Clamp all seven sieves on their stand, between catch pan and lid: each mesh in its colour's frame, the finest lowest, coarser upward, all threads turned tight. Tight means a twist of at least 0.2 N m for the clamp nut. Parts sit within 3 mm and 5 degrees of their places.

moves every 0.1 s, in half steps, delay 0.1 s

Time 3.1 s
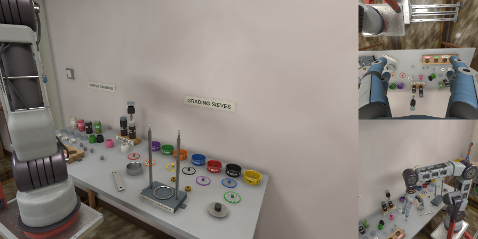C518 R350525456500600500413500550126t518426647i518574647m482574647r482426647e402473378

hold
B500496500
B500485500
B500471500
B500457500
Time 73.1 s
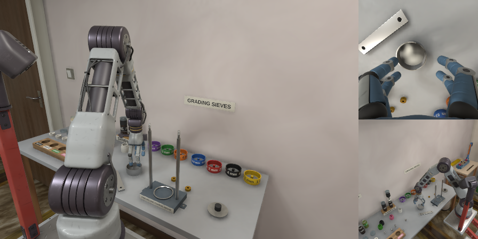C518 R450625476501600500509500600081t518451647i518548647m482549647r482452647e448491416

R491510488499510502500
hold
hold
R500500500
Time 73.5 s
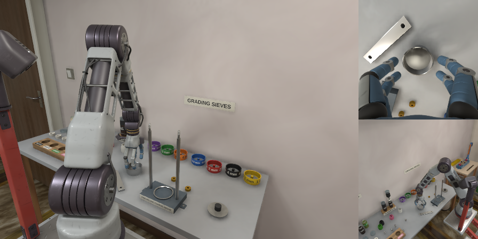C518 R448627473500600500516500599081t518451647i518548647m482549647r482452647e446491415

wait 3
R500514500
R500526500
R500532500
R500528500
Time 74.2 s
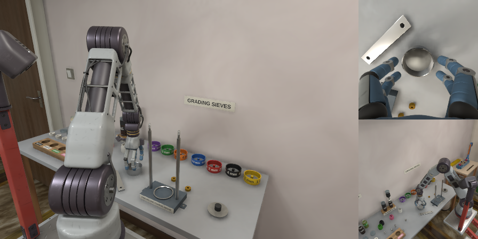C518 R448630473500600500516500599081t518451647i518548647m482549647r482452647e446492417

R500528500
R500524500
hold
R500504500
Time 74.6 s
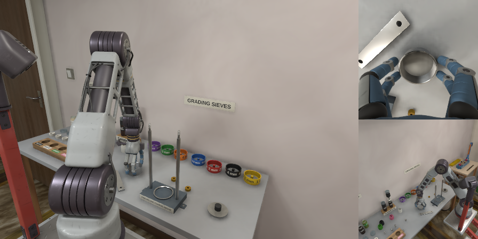C518 R448636473500600500515500599081t518451647i518548647m482549647r482452647e446495421

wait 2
Rt500503500i500499500m500499500r500501500
Rt500506500i500496500m500495500r500505500
hold
Ri500496500m500495500r500505500
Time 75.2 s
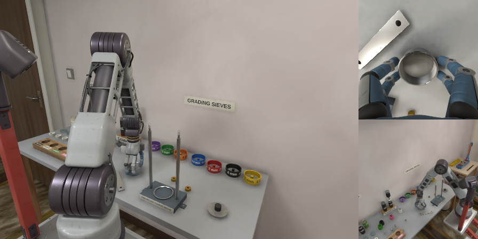C518 R448636473500600500515500599077t518454647i518547647m482547647r482453647e446495421

Rt500502500i500496500m500495500r500505500
R499496502t500503500i500495500
R500480500t500513499i500481498m500482498r500518498
R500462500t500527494i500463490m500463490r500537490
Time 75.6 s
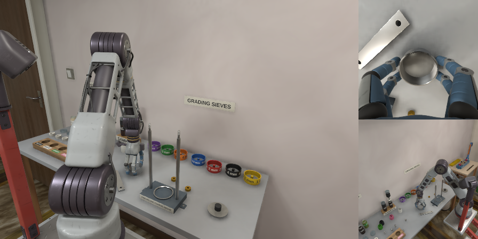C518 R448636473500600500515500599071t518457647i518544647m482542647r482458647e446495421

R504452498t500534491i500453484m500454484r500546484
R511450497500504500500t500528494i500461489m500462489r500538489
R529456489500510500500t499520497i500471494m500472494r500528494
R551468483500516500500t499513498i500480497m500481497r500519497
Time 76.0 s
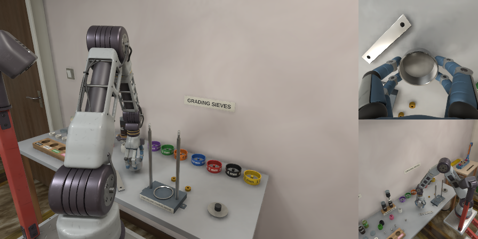C518 R449627473500600500517500599066t519459646i518541647m482540646r482461646e447491415

R578484473500522500500t499509499i500486498m500487498r500513498
R596494465500528500500t499506499i500490499m500491499r500509499
R606502460498532499500i500491499m500492499r500507499
R608502461498532499500i500490499m500491499r500508499
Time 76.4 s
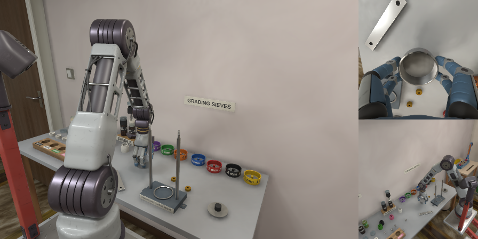C518 R464623467500600500532500595068t519458646i518542647m482541646r482460647e454487409

R608504461500532500500t500510499i500486498m500487498r500513498
R605504459501532498500t500512499i500484498m500484498r500516498
R594504457499532497500
R580502454498530499500m500485498r500515498
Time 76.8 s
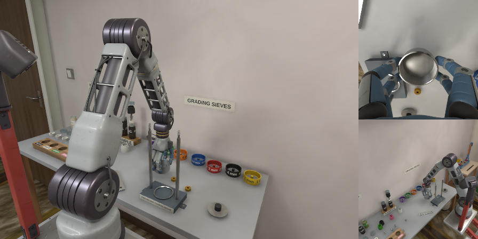C518 R487624459499600500553500585068t519458646i518542646m482540646r482460646e465487405

R552502449500526500500t499510499i500486499m500486499r500513498
R524500447501522498500t499509499i500487499m500488499r500512499
R492500438499518497500i500488499
R472500428498518499500r500511499
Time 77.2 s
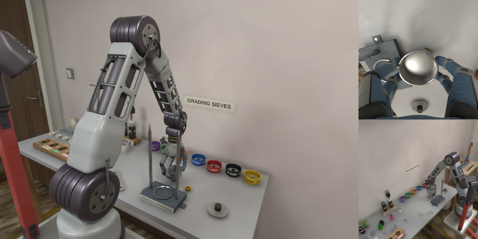C518 R499624448500600501569500573068t518458646i518542647m482541646r482460646e470486400

R461498420500522500500i500487499r500512499
R461498420500526500500
R470498436500522500500
R480500458497516501500
